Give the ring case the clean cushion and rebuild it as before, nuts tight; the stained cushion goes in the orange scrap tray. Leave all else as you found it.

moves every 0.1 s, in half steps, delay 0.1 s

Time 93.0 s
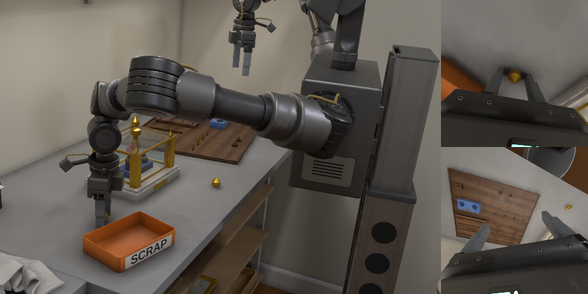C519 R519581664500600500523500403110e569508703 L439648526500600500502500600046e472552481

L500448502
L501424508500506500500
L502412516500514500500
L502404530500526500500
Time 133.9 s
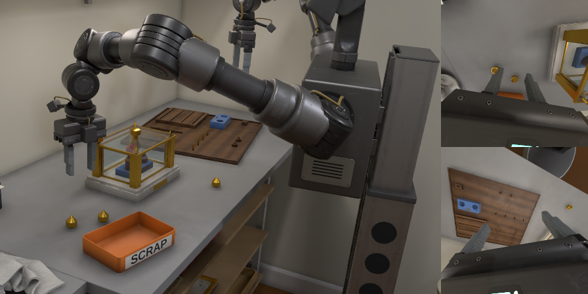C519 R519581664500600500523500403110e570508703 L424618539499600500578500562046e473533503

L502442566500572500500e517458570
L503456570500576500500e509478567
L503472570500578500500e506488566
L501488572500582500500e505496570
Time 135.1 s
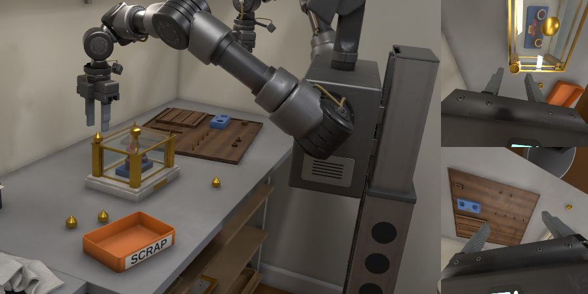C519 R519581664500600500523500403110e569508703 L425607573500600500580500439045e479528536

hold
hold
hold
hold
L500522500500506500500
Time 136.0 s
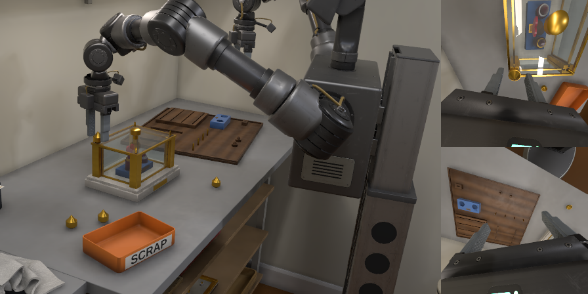C519 R519581664500600500523500403110e570508703 L425615573500600500577500436045e476532534

hold
hold
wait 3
L500498498
hold
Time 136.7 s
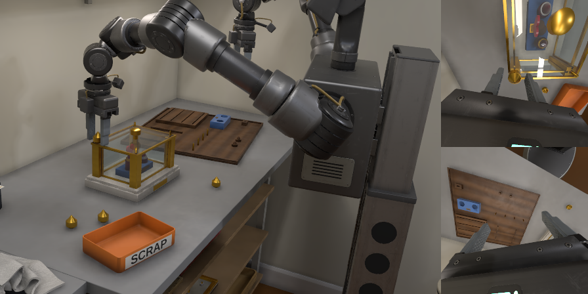C519 R519581664500600500523500403110e569508703 L425616573500600500577500436045e476532534

L500500498
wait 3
L500500500500500500470
hold
hold
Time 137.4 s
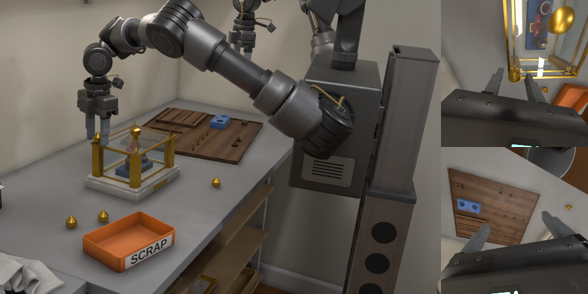C519 R519581664500600500523500403110e569508703 L425616573500600500577500436045e476532534

hold
hold
hold
L502500500500494500500
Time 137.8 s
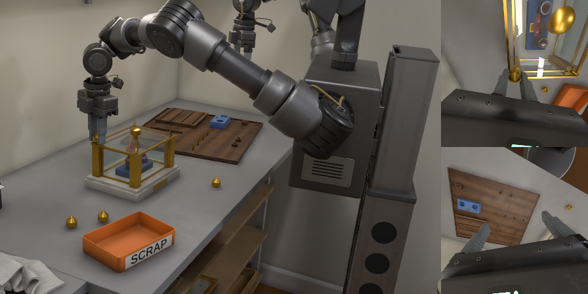C519 R519581664500600500523500403110e569508703 L425616573500600500577500436024e476532534

L500500500500484500500
L500500500500482500500
hold
L500500500500496500500
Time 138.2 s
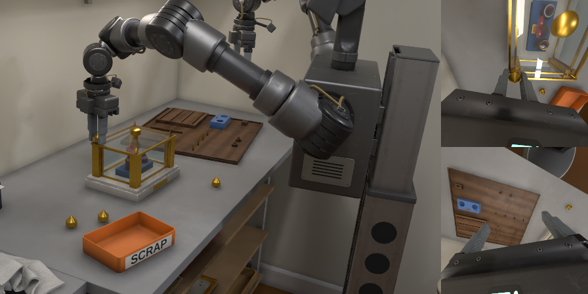C519 R519581664500600500523500403110e569508703 L425616573500600500582500443024e475533533

hold
hold
L500500500500456500500
L500500500500412502500
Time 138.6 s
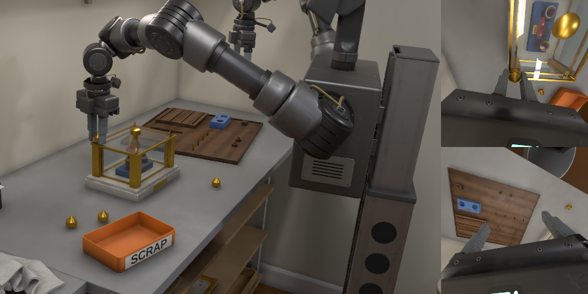C519 R519581664500600500523500403110e569508703 L425616573500600500585500447024e475534533

L500500500500394502500
L500500500502394500500
L498500500502394500500
L498500500500396500500e498506498
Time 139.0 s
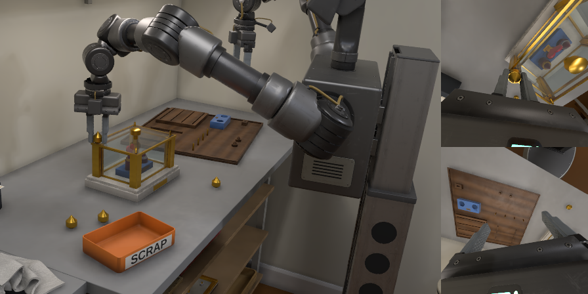C519 R519581664500600500523500403110e570508703 L425616573500600500598500521024e472538532

L498498500500394502500e502496500
L498498498500396502490e501496496
L498500498500396500500e500500500
L498500498500394500500e500498502
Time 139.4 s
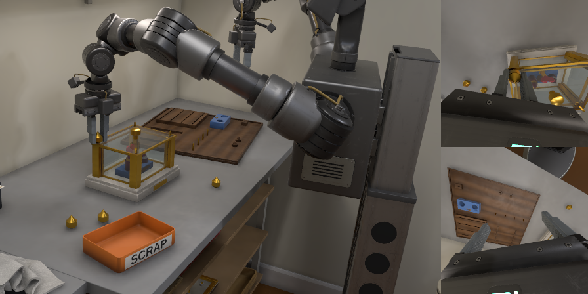C519 R519581664500600500523500403110e570509703 L426616573500600500562500579023e473538532

L498500498500394500500e502498500
L498500498500396500500e500500500
L498500496500396500500e500502498
L498500496500394500500e500500500
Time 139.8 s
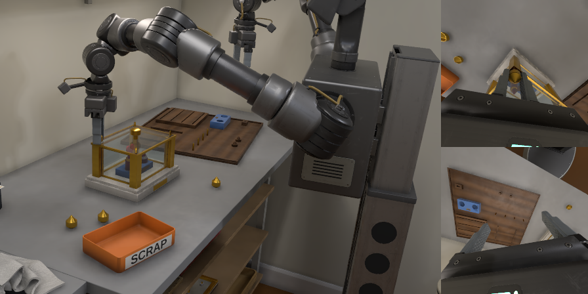C519 R519581664500600500523500403110e570508703 L426616573500600500479500598023e473538532

L498500496500394500500e502498500
L498500496500396500500e500498500
L498500496500396500500e500500500
L498498496500394500500e500500500
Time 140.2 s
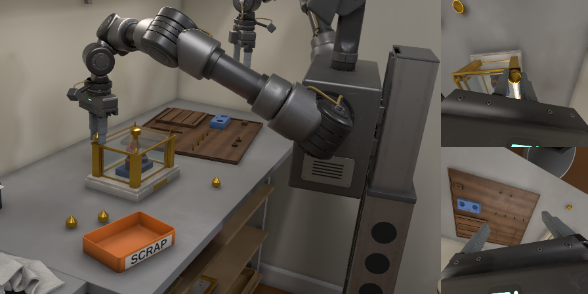C519 R519581664500600500523500403110e570508703 L425616573500600500421500562023e473538532

L498500496500394500500e502498498
L498500496500396500500e500500500
L499500494500394500500e500498500
L499500494500394500500e500498498
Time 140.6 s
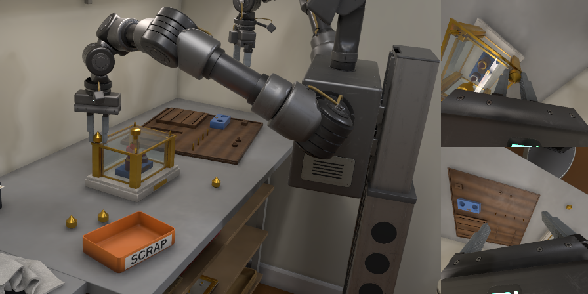C519 R519581664500600500523500403110e570508703 L425616574500600500401500488023e473538532

L499500496500396500500e500500498
L499498496500394500500e500502498
L499500496500394500500e500502498
L499500496500402500500
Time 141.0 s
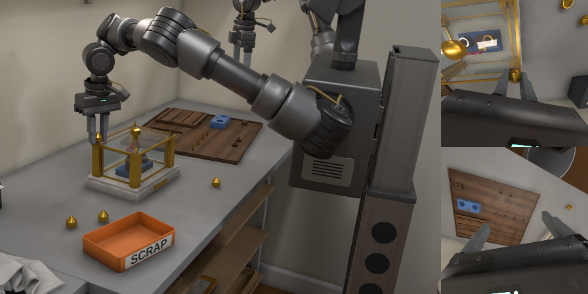C519 R519581664500600500523500403110e569508703 L425616573500600500447500415023e473538533

L499500496502438500500
hold
L499500496500496500500
hold
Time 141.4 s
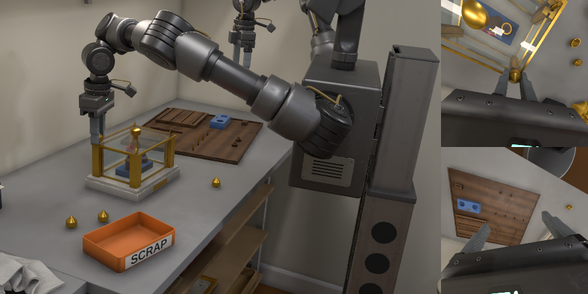C519 R519581664500600500523500403110e569508703 L425616573500600500481500402023e472539532

hold
L500500498500500500500
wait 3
L500500500500500500500
hold
hold
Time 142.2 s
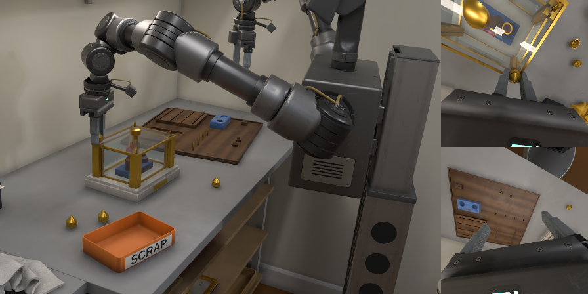C519 R519581664500600500523500403110e569508703 L425616573500600500483500401023e472540533

hold
L500500498500502500510
L500500498500508500500
L500500496500522500500
L499500496500554500500e508482497
L502498498500586500500
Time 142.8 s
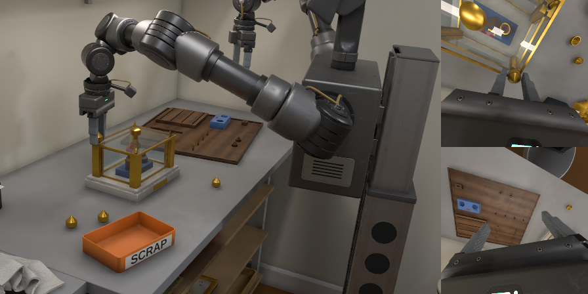C519 R519581664500600500523500403110e569508703 L425616573500600500470500405033e473538532

L502498500500602500500
L500500502500606500500
L500500500500604500500e504492501
L500498500500604502500e500500498
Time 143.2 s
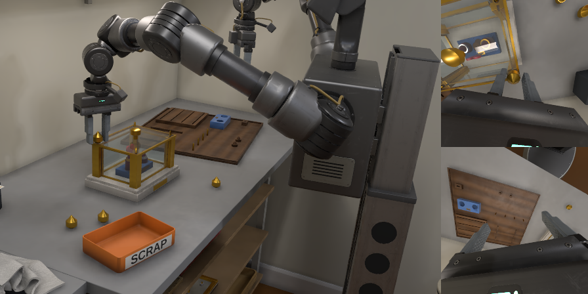C519 R519581664500600500523500403110e569508703 L425616573500600500418500443033e474535533

L500500500500606500500
L500500498500604500500e500498502
L502500500500604500500e498502498
L500500500500604502500e496504499
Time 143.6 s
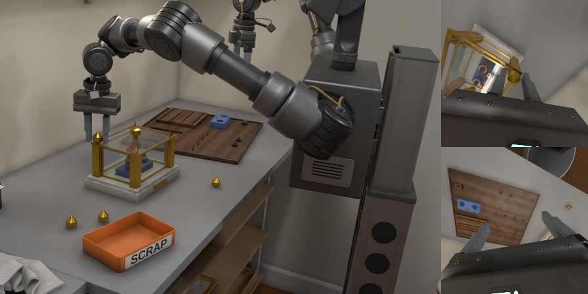C519 R519581664500600500523500403110e570508703 L425616573500600500402500518033e475534533

L500500500498606502500e498502500
L500500500498606500500e502500500
L500500500500606500500e502496502
L500498500500606500500e502498500
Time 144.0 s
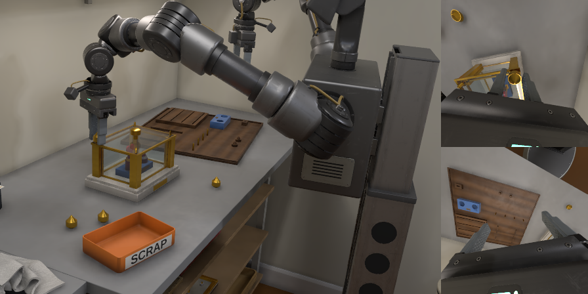C519 R519581664500600500523500403110e569508703 L425616573500600500451500587033e474534533

L500498500500604500500e500500500
L500500500500604500500e498504498
L500500498500606500500e498502498
L500500498500606500500e500500500
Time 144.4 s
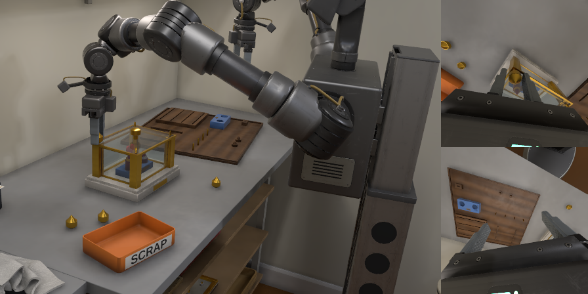C519 R519581664500600500523500403110e570508703 L425616573500600500517500598033e474535533

L500500500500604500500e502498500
L502500502500604500500e500500500
L502500500498604500500e500500500
L500500498500598500500e500500500
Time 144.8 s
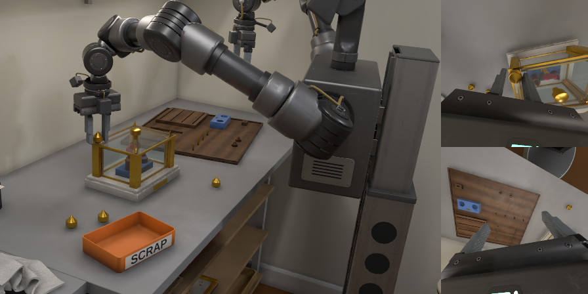C519 R519581664500600500523500403110e570508703 L425616573500600500582500557033e474534533

L500500500500562500500
hold
hold
L500500500500500500500
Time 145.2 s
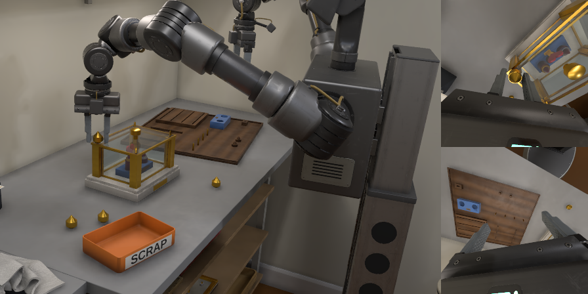C519 R519581664500600500523500403110e570508703 L425616573500600500599500514033e475534533

hold
L500500500500498500487
L500500500500492500500
L500500500500482500500
L498500498500448502500
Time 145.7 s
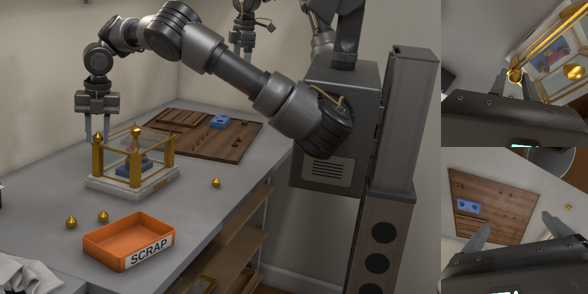C519 R519581664500600500523500403110e570508703 L425616573500600500599500516026e474534533

L498500500500414502500
L498500498500398500492
L498500498500394500500e495512495
L498500498500392502500e498502496
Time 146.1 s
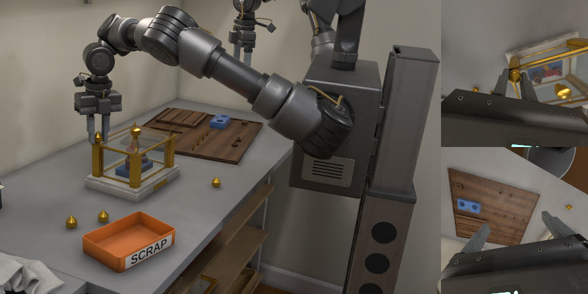C519 R519581664500600500523500403110e570508703 L426616573500600500577500564025e473538532

L496500499500394502500e501498496
L496500499500394500500e502498500
L496500499500394500500e502500500
L496500497500394502500e500500498
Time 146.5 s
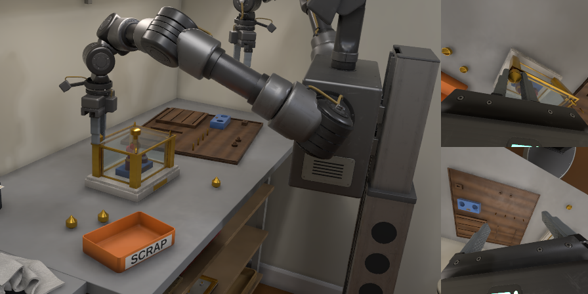C519 R519581664500600500523500403110e569508703 L426616573500600500507500600025e473538532

L496500497500394502500e500498498
L496500497500394500500e502498498
L496500497500394500500e502500498
L497500494500394502500e499498496
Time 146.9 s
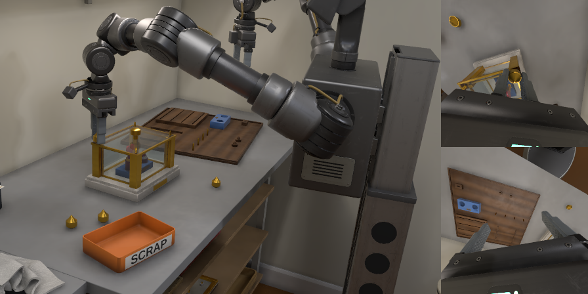C519 R519581664500600500523500403110e569508703 L426616574500600500435500576025e473538533

L497500494500394502500e499498496
L497500494500392500500e500500498
L497500494500392500500e500500498
L497500494500394500500e500500498
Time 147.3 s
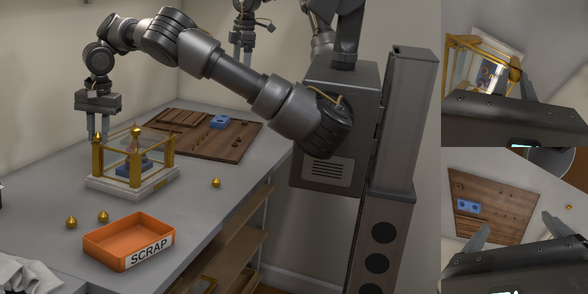C519 R519581664500600499523500403110e570508703 L425616574500600500400500507025e473538532

L499500494500396500500e500500498
L499500494500394500500e500498498
L499500494500394500500e500500498
L499500494500394500500e498502498
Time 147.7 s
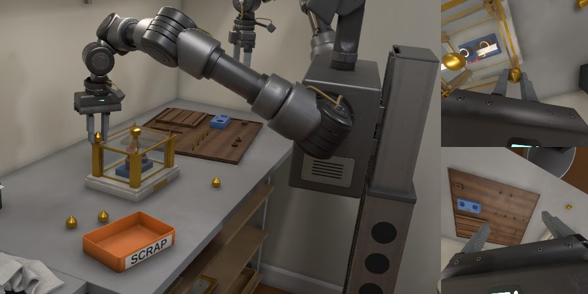C519 R519581664500600500523500403110e570508703 L425616574500600500431500428025e473538532

L501500496500402500500
L501500496500436500500
hold
hold
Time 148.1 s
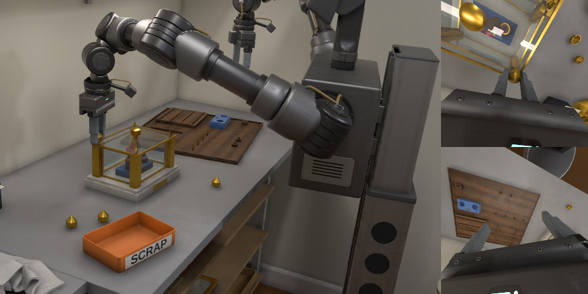C519 R519581664500600500523500403110e569508703 L425616573500600500479500402025e472539532

hold
L500500498
hold
hold
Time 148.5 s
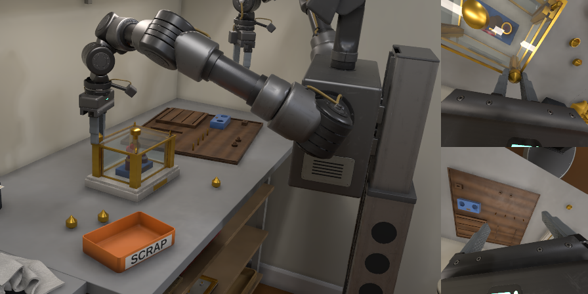C519 R519581664500600500523500403110e569508703 L425616573500600500481500402025e472539533

hold
L500500500
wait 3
L500500498500500500510
L500500498500506500508
L501500496500520500500
L502500498500554500500e508482497
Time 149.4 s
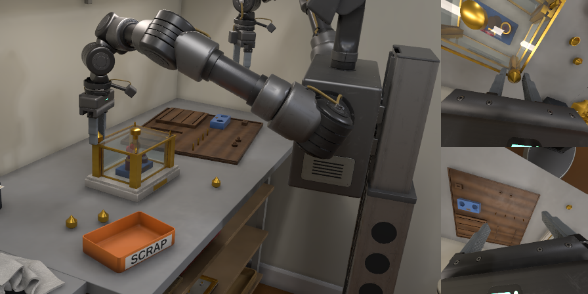C519 R519581664500600500523500403110e569508703 L425616573500600500475500403033e472539532

L502498500500586500500
L502498500500602500500
L500500500500604500500
L498500500500604500500e504492503
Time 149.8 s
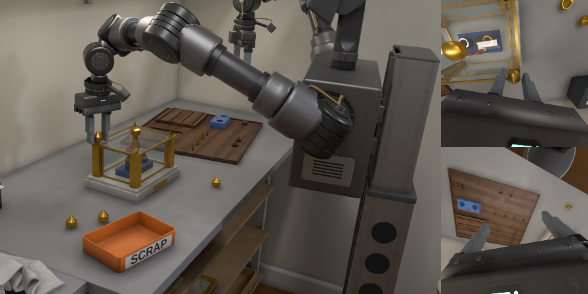C519 R519581664500600500523500403110e569508703 L425616573500600500424500435033e474535532

L500500500500604500500e500500502
L500500500498604500500e500502500
L500500498498606500500
L500500500500606500500e500500500
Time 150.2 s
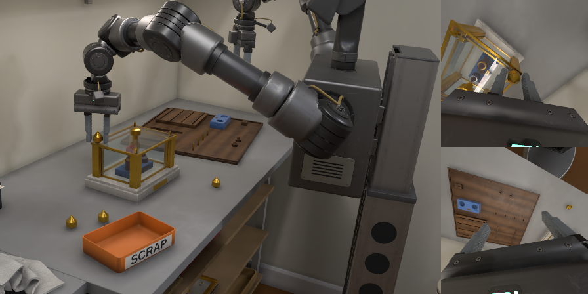C519 R519581664500600500523500403110e569508703 L425616573500600500400500507033e474534533

L502500500500604500500e498506496
L500500500500604500500e498504498
L500498500500606500500e500500500
L500500500500604500500
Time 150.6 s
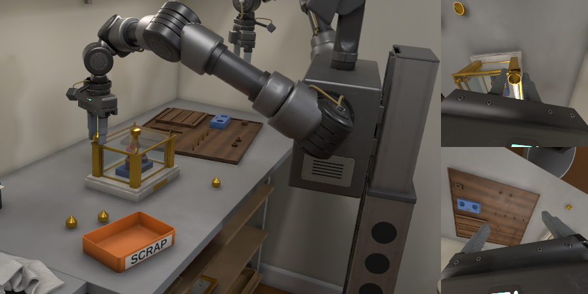C519 R519581664500600500523500403110e569508703 L425616573500600500442500582033e474535533

L500500500500606500500e502498500
L500498500500606500500e498504498
L500500500500606500500e498504498
L500500500500604500500e500502498
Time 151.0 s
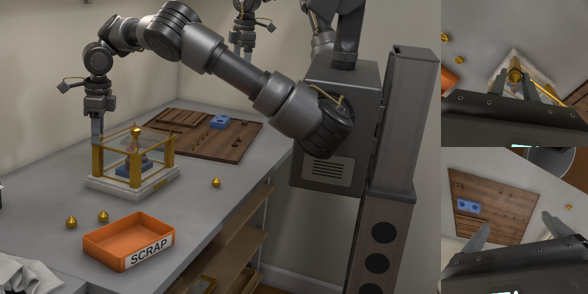C519 R519581664500600500523500403110e569508703 L425616573500600500508500600033e474534533

L500500500500604502500e500498498
L500500500500604502500e500498498
L500500498498606500500e500502500
L500500498498606500500e500502500
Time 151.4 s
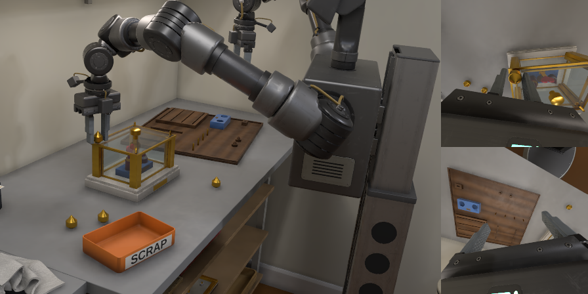C519 R519581664500600500523500403110e569508703 L425616573500600500576500565033e474534532

L500500500500598500500e500500500
L500498500500560500500
L502498500500522500500
L502500500
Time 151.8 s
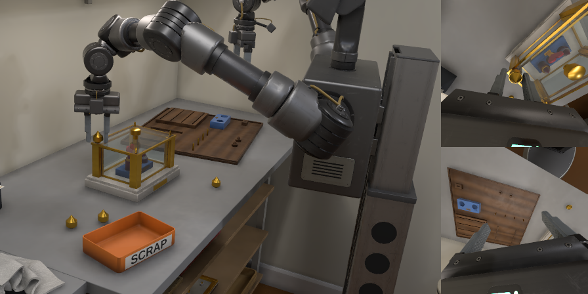C519 R519581664500600500523500403110e569508703 L425616573500600500599500514033e474534533

hold
L500500500500498500487
L500500500500494500500
L500500500500482500500
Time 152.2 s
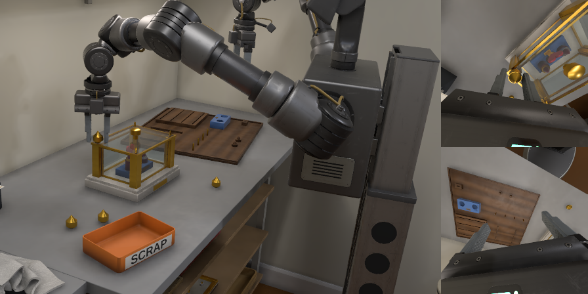C519 R519581664500600500523500403110e569508703 L425616573500600500599500515033e474534533

L500500500500446500500
L498500500500412500500
L498500500502396500500
L498500500502394500495e494510497
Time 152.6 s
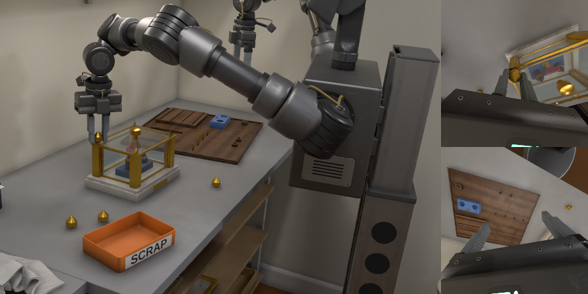C519 R519581664500600500523500403110e569508703 L426616573500600500582500557023e473536533

L496500499500394500500e500500500
L496500499500396500500e502496502
L496500499500394500500e502498500
L496500499500392500500e500502502
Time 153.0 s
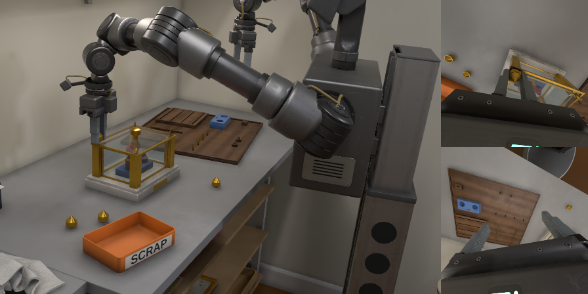C519 R519581664500600500523500403110e569508703 L426616573500600500518500598023e473537532

L496500497500392500500e500502500
L496500497500392500500e500500500
L496500497500394500500e500498500
L496500497500394502500e500498500
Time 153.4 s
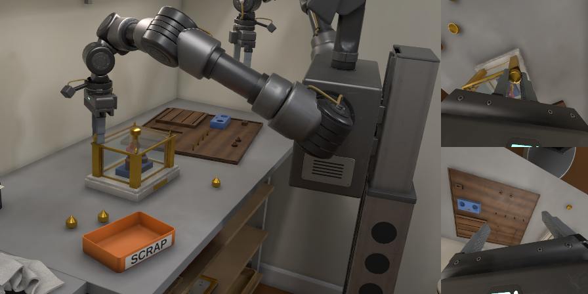C519 R519581664500600500523500403110e570508703 L426616573500600500442500582023e473538532

L495500495500394502500e500500498
L497500494500392500500e500500498
L497500494500394500500e500498498
L497500494500394500500e500498500
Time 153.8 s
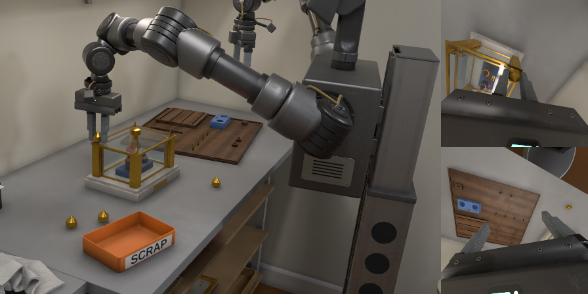C519 R519581664500600500523500403110e569508703 L425616574500600500400500508023e473537532

L497500494500394500500e500500500
L499500494500394500500e500500498
L499500494500392500500e500498498
L499500494500394500500e500500498
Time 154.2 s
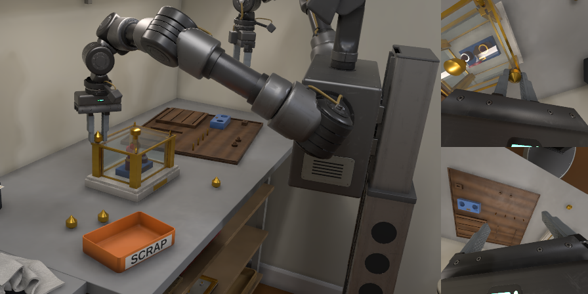C519 R519581664500600499523500403110e569508703 L425616574500600500424500435023e473537532

L499500494500394500500e500502498
L501500496500400500500
L501500496500436500500
hold
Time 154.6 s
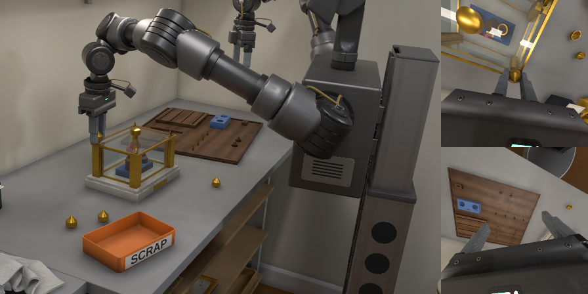C519 R519581664500600500523500403110e569508703 L425616573500600500477500403023e472538532

hold
hold
L502500500
hold
hold
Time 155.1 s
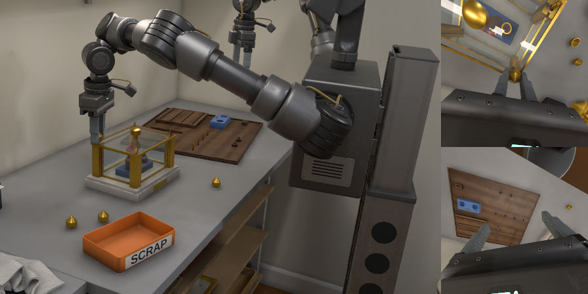C519 R519581664500600500523500403110e569508703 L425616573500600500481500402023e472539532

hold
L500500500
hold
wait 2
L502500498500506500510
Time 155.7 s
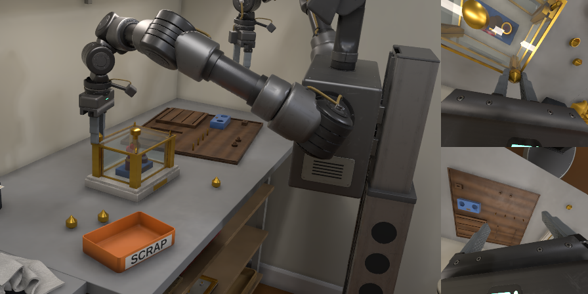C519 R519581664500600500523500403110e569508703 L425616573500600500481500402023e472539533

L501500496500518500500
L501500496500552500500e508480499
L500498498500586500500
L502498500500602500500
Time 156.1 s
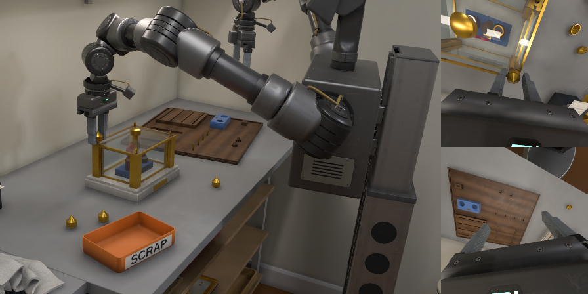C519 R519581664500600500523500403110e570508703 L425616573500600500455500411033e473537532

L500500502500606500500
L500500500500606500500e502496502
L500500498498604500500e498504500
L500500500500604500500e498504500
